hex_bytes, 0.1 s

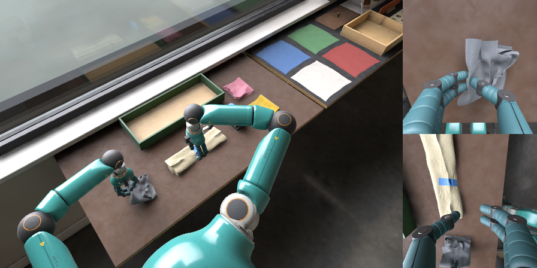R -41 957 632, -1 100 0, 63 0 -78, 36, tips 0 -27 146, 12 26 147, -12 26 147. L -323 1051 506, 1 100 -1, 82 0 58, 0, tips 0 7 143, 12 -11 146, -12 -9 145. Base. Camera 1119, -2 80 60, 100 2 0

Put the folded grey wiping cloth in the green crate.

800800800800800800B798008008008008008008008008008017FF7FB800800800FFF800800800800800800800800800800800800
